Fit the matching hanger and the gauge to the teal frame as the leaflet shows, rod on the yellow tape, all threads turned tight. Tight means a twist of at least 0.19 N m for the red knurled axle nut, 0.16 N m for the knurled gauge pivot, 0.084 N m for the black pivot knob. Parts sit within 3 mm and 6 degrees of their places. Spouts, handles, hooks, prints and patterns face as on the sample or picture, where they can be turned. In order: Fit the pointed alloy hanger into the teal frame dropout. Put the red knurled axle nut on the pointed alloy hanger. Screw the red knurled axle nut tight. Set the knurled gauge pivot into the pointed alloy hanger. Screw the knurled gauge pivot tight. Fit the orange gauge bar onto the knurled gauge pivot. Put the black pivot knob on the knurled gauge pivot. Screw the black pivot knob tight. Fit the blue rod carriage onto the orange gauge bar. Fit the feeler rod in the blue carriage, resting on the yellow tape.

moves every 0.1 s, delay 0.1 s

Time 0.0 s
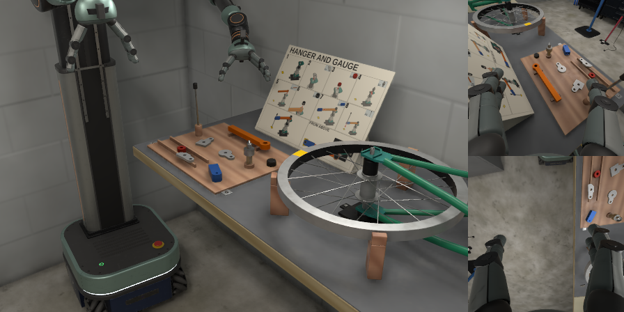C526 R423575532500600500586500552126t500425646i512574647m488574647e378543592 L506617634507550414400501492126t500575645i512426647m488426647e467549746

R498499501 L499499501
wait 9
B501499501
B505496503
B509492507
B514488510
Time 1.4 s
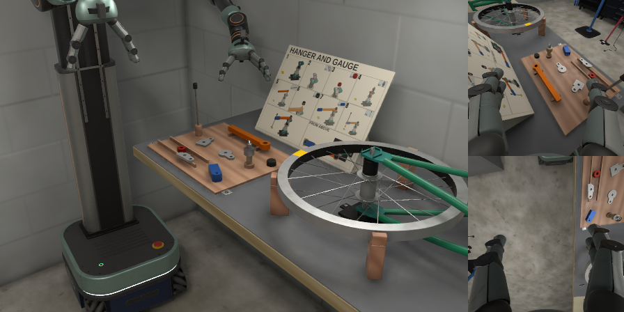C526 R424574531500600500585500552126t500425646i512574647m488574647e378543591 L506617634508550413400501492126t500575645i512426647m488426647e467549745

B519484513
B524480516
B529476520
B532473522
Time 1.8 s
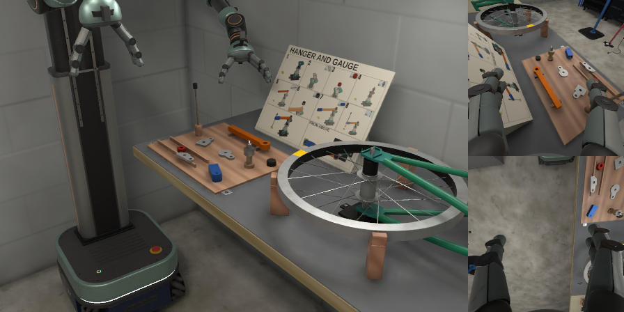C526 R429575522500600500583500556126t500425646i512574647m488574647e380542581 L506617628511550414401501487126t500575645i512426647m488426647e463549738

B535470525
B540467528
B543465530
R499500499 B546462532
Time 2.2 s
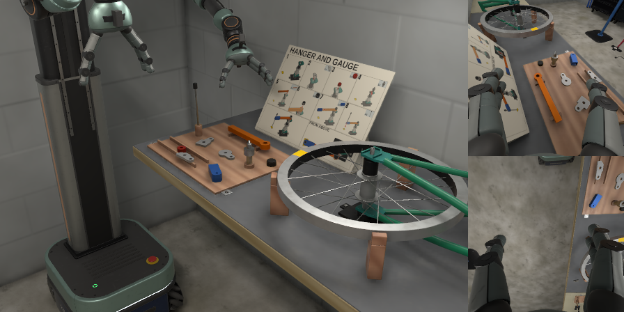C526 R438575506500600500578500562126t500425646i512574647m488574647e385542562 L507617618518550415402501480126t500575645i512426647m488426647e456549725

L499499499 B549459534
B551458535
B554457537
B556455539
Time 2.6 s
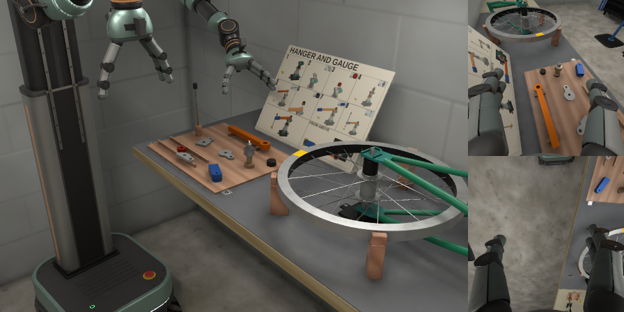C526 R455575483500600500571500571126t500425646i512574647m488574647e396542530 L510616603528550418405501468126t500575645i512426647m488426647e446549701

B557454539
B557454539
B558453540
B557454540
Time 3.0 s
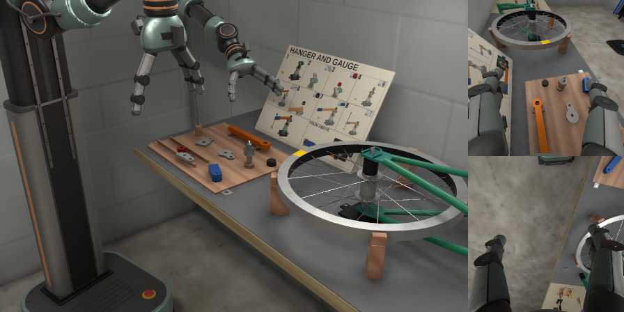C526 R472575465500600500563500578126t500425646i512574647m488574647e407542509 L515617590536550421409501459126t500575645i512426647m488426647e441549684

B556455539
B556455539
B555455538
B554456537
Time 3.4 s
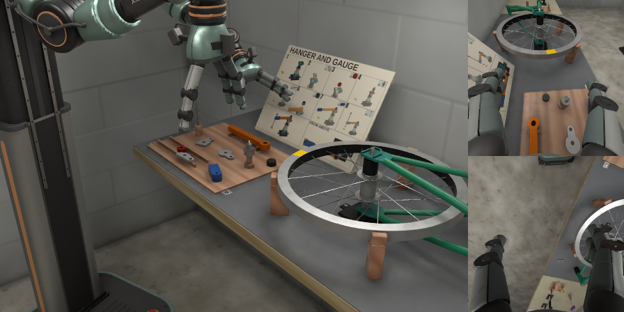C526 R493575448500600500553500585126t500425646i512574647m488574647e423542483 L521617576545550426415501448126t500575645i512426647m488426647e436549661

B551459535
B548461533
B545463531
B542465529
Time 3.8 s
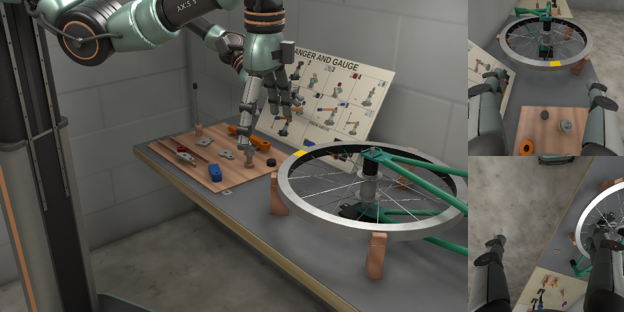C526 R514575433500600500544500590126t500425646i512574647m488574647e441542461 L528617564553550431420501439126t500575645i512426647m488426647e435549639

B540467528
B535471525
B531474522
B527477519
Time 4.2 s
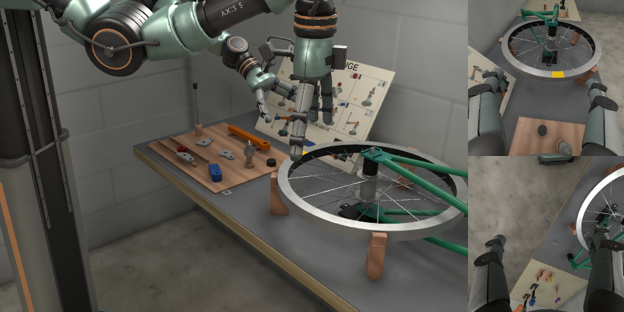C526 R531575424500600500537500593126t500425646i512574647m488574647e456543446 L534617555558550436426501433126t500575645i512426647m488426647e435549622

B523480516
B519484513
B514489510
B509493507
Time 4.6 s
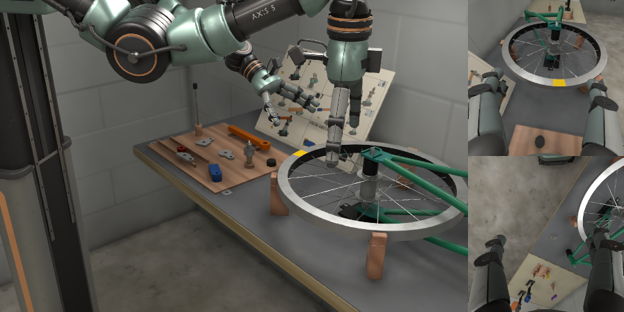C526 R541575419500600500532500595126t500425646i512574647m488574647e466543437 L538617551561550439429501430126t500575645i512426647m488426647e436549612

B504496503
hold
hold
hold
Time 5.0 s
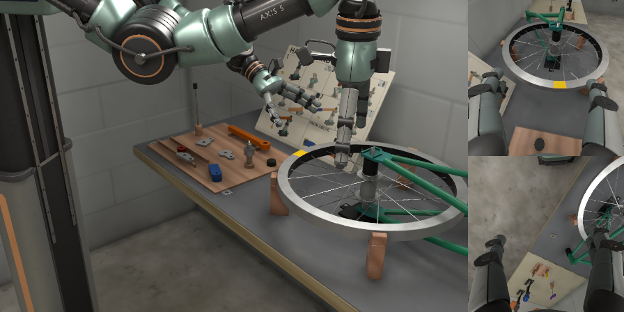C526 R542575419500600500531500595126t500425646i512574647m488574647e469543435 L539617550562550439429501429126t500575645i512426647m488426647e436549610

hold
hold
L497498499504501499500t500494500i500506500m500506500
L493498500509503497500t500488500i500512500m500512500
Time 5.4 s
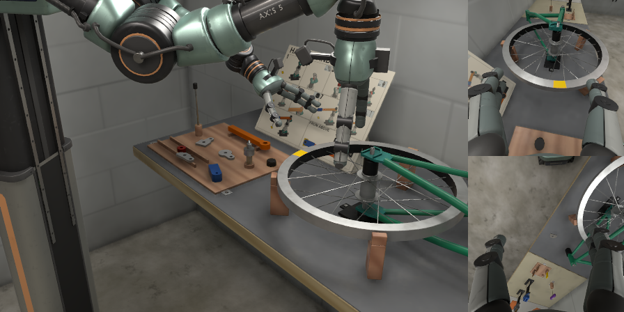C526 R542575419500600500531500595126t500425646i512574647m488574647e469542435 L538617550562550439429501429126t500575645i512426647m488426647e436549610

L490499500513505496500t500488500i500512500m500512500
L489500500516506495500t500490500i500511500m500511500
R498499500 L488501500518507494500t500493500i500511500m500511500
L488502499519507494500t500495500i500511500m500511500
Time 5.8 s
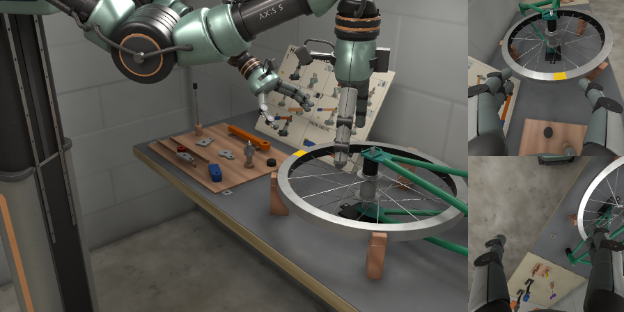C526 R542575419500600500531500595126t500425646i512574647m488574647e469543435 L535617550560559446425519437103t500561646i512441647m488441647e435547612

L486503499522509494500t500495500i500511500m500511500
L484504500525511493500t500494499i500511498m500511498
L479506501531514491500t500493500i500511494m500511494
L474509502537518489500t500492500i500512489m500512489
